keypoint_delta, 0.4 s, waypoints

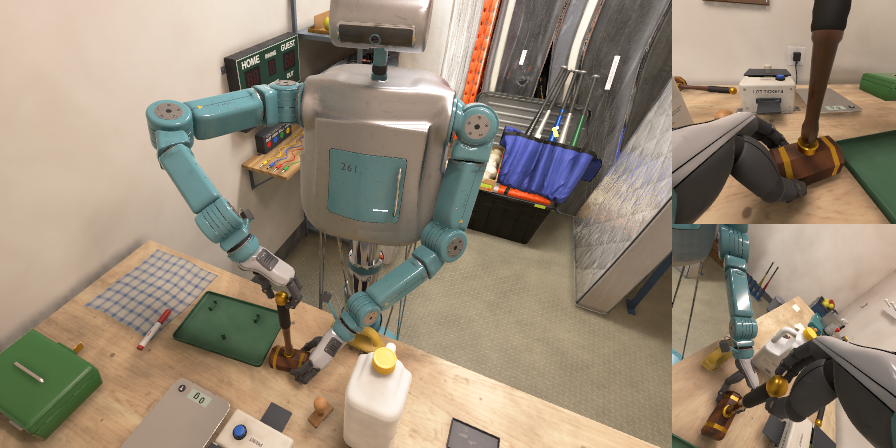R -118 639 518, 0 100 1, 92 1 -38, 32, tips 15 23 124, 24 70 125, 6 70 125. L -90 896 512, -65 74 16, 24 0 97, 49, tips 15 -13 124, 21 -77 126, 4 -78 125. Base. Camera 1829, 0 64 77, 100 -1 0

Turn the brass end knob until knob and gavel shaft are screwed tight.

R502500500498501454503500545t499501500i500500500m500500500 L501501500496501487503501515t502464490i499523495m500514497 B499500500
